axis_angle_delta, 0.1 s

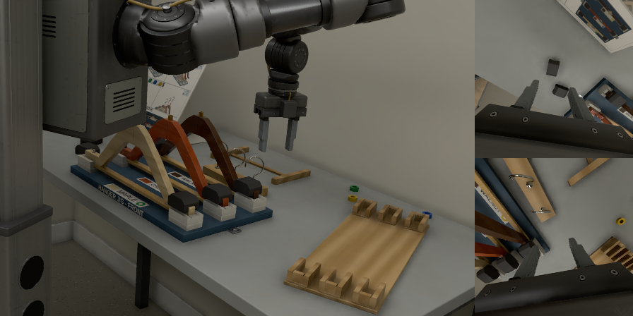R 401 -360 963, 0 0 -100, 74 -67 0, 58. L 513 225 989, 0 0 -100, -2 -100 0, 58. Base. Camera -892 -789 1359, 88 36 -30, 40 -91 9

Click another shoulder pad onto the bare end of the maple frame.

right position: 0.0 0.0 0.0
left position: 0.0 0.1 -0.6
